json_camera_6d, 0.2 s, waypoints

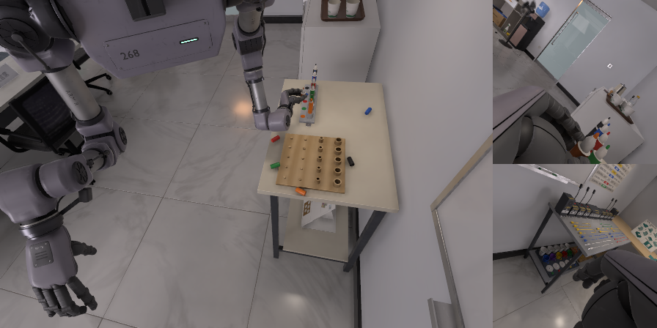R -329 237 552, 10 63 77, 28 73 -63, 96, tips 15 -12 123, 26 105 124, 5 106 125, -16 106 122, -40 102 103. L 240 -301 1137, 85 -32 42, 52 63 -58, 15, tips 15 -30 125, 22 -60 126, 5 -60 125, -12 -43 55, -28 -40 51. Base. Camera 849, -10 -63 -77
{"right": {"position": [-0.329, 0.237, 0.552], "rotation": [0.956, -0.275, 0.106, 0.279, 0.725, -0.630], "gripper": 0.096, "thumb": [0.015, -0.012, 0.123], "index": [0.026, 0.105, 0.124], "middle": [0.005, 0.106, 0.125], "ring": [-0.016, 0.106, 0.122], "little": [-0.040, 0.102, 0.103]}, "left": {"position": [0.240, -0.301, 1.137], "rotation": [0.080, -0.710, -0.700, 0.521, 0.628, -0.578], "gripper": 0.015, "thumb": [0.015, -0.030, 0.125], "index": [0.022, -0.060, 0.126], "middle": [0.005, -0.060, 0.125], "ring": [-0.012, -0.043, 0.055], "little": [-0.028, -0.040, 0.051]}, "base": [0.000, 0.000, 0.000]}

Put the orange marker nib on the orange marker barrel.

{"right": {"position": [-0.329, 0.237, 0.552], "rotation": [0.956, -0.275, 0.106, 0.279, 0.725, -0.630], "gripper": 0.096, "thumb": [0.015, -0.012, 0.123], "index": [0.026, 0.105, 0.124], "middle": [0.005, 0.106, 0.125], "ring": [-0.016, 0.106, 0.122], "little": [-0.040, 0.102, 0.103]}, "left": {"position": [0.245, -0.300, 1.136], "rotation": [0.082, -0.711, -0.698, 0.521, 0.628, -0.578], "gripper": 0.000, "thumb": [0.016, -0.041, 0.122], "index": [0.021, -0.053, 0.124], "middle": [0.005, -0.057, 0.124], "ring": [-0.012, -0.042, 0.056], "little": [-0.027, -0.039, 0.051]}, "base": [0.000, 0.000, 0.000]}
